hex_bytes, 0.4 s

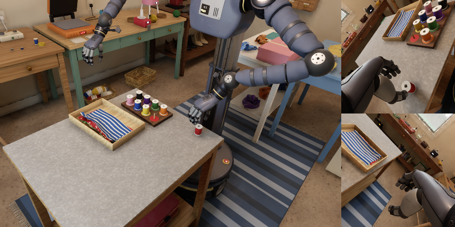R -364 572 1218, -4 100 -8, -46 -9 -88, 52, tips 15 13 124, 21 80 125, 3 80 126, -13 80 122, -27 83 109. L 177 658 873, 0 100 0, 97 0 25, 47, tips 15 -16 125, 21 -78 125, 4 -78 125, -13 -78 122, -28 -80 110. Base. Camera 1525, 4 59 81, 100 -7 0

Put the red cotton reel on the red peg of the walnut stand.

80080080080080080075D8008008008008008008008008008008008008008008007DB837857800800800832800800800800800800800800800800800800800800800800800800
